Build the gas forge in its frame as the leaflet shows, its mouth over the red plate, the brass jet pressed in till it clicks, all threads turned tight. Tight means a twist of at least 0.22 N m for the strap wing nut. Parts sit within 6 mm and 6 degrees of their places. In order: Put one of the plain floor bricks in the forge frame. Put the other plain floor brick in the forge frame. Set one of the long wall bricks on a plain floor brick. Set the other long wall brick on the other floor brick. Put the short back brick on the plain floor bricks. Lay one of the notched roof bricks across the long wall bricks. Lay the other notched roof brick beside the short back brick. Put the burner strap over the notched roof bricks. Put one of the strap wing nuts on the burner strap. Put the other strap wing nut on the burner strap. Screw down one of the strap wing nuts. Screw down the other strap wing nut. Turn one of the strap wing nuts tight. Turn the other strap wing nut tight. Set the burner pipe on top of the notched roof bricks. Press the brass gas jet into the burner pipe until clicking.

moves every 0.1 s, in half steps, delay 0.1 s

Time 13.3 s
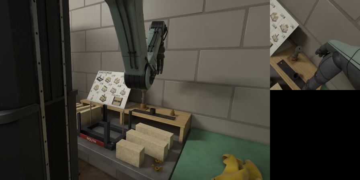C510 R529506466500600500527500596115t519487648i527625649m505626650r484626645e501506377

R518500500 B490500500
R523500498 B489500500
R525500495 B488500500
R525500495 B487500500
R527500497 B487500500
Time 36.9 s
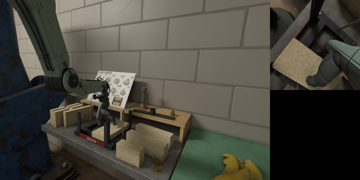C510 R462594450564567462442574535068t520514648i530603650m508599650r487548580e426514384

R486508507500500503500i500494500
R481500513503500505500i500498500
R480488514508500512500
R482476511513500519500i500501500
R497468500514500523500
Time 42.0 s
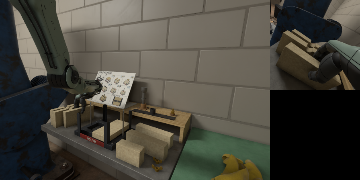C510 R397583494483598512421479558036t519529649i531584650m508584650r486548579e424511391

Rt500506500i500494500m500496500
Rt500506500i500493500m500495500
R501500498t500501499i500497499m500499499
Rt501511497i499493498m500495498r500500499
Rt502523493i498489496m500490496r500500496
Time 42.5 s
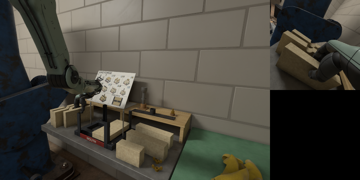C510 R397583494483598512421479558030t519532649i531580650m508581650r486548579e424511391

Rt503530490i498485495m500487495
R500500500r500500496
R500494500i498485496r500500497
R501482498r500500497
R505462497500498500500r500501497
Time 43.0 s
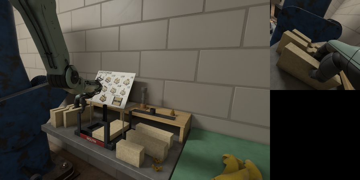C510 R397582493483598512421480558027t519534648i531579650m509580649r487548573e424512390

R514440493498498499500
R523418486m499488496r500501497
R530404478496498499500
R534398476493498499500r500501497
R537400476491498498500
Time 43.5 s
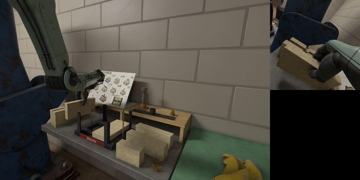C510 R404561489485598509420482557027t519534648i531579650m508580649r486550569e425513386

R538402475491498498500
R539404473491498498500t504529490r500501499
R545408467491496498500
R554414462491494498500
R564432457491494495500
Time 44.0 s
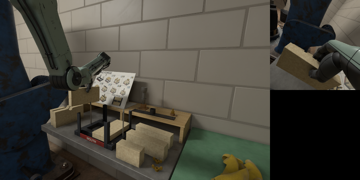C510 R414539482487599503418487556027t519534648i531579650m508579649r486551567e428512388

R575458451492494493500
R579492447494494495500
R576526447497494495500
R563556452500494494500
R550576461500494494500
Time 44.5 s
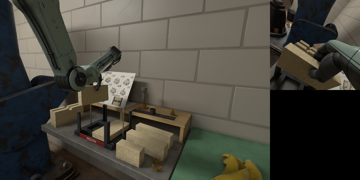C510 R436539467492600499415494552027t519534648i531579650m508579649r486551567e434513383

R539588470501496496500
R531594477503498497500
R527592478504500495500
R524582479
R519566482503502497500
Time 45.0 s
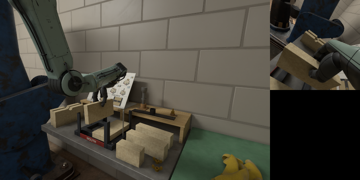C510 R445564461494600501414495550027t519534648i531579650m508579649r486551567e433516375

R513544488
R508522494503500497500
R503506497
hold
R500494500500500500500
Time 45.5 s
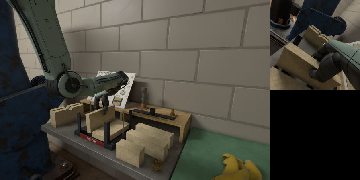C510 R447572459496600503414495551027t519534648i531579650m508579649r486551567e433516373

hold
hold
R492500503494500489500
R485506508487500478500
R481510510484502476500
R484510510484502476500
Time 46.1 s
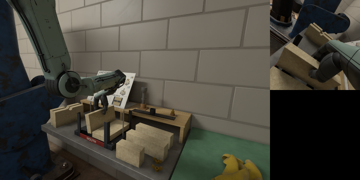C510 R445573460506600496414507551027t519534648i531579650m508579649r486551567e431516375

R495508503490500484500
R505506497
R508502494
hold
R500498497
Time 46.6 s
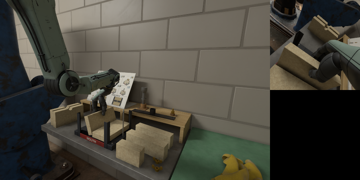C510 R445575460515598491416518550026t519534648i531579650m508579649r486551567e430516376

R498498499498500499500
hold
R500502500t502522493i499489497m499491497
R498500499498500496500t501508498i500496499m500497499
R498498499497500495500t500499500i500501500m500501500
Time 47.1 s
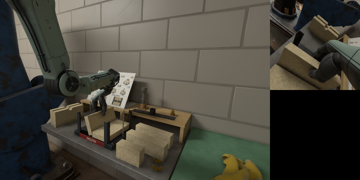C510 R445575460516598490416518550027t519533648i531579650m508580649r486551567e430516376

R500498500495500493500
R503498503495500493500t500499500i500501500m500501500
R506498511497500492500
R511496521497500492500t500497500i500503500m500503500
R512498526495500493500t500492500i499507500m500507500r500499503
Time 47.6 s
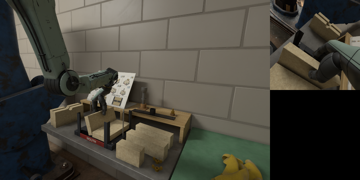C510 R446575461522597487417526550031t519531649i531582650m508582650r486551567e430515380

R508502528495500493500t500492500i499508500m500509500r500497507
R499506526497498492500i500505500m500505500r500498509
R489510519497498492500t500498500m500501500r500498507
R483516514498500493500r500500505
R481522513498500493500i500499499r500500503
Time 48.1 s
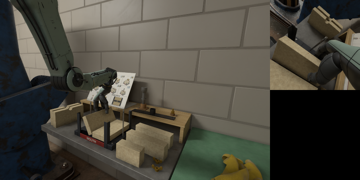C510 R447576467528594483419533548047t519524649i531590650m508590650r486549576e430513386

R485522511495500493500i500498499r500500502
R488518508497500495500m500498500
R495510503498500496500
R498502499i500498500
hold
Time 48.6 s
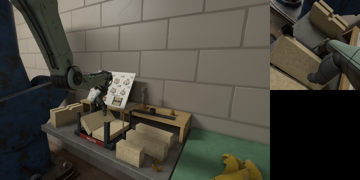C510 R443581470534592479421540547047t519523649i531590650m508589650r487548579e429512389

Ri499497500
Rt500498500i499500500m500501500
R499506502t500494500i500504500m500506499
R496514502t500491500i500509500m500511499
R497520500t500489500i500513500m500512500
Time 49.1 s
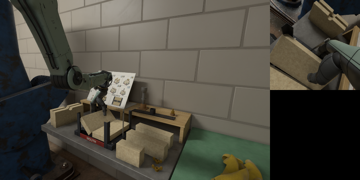C510 R443582470534592480421540547051t519521649i530591650m508591650r487548579e429512389

R500522500t500491500i500513500
R503524500
R505526497i500503500
R505522497i500498500
R503516500i500496500
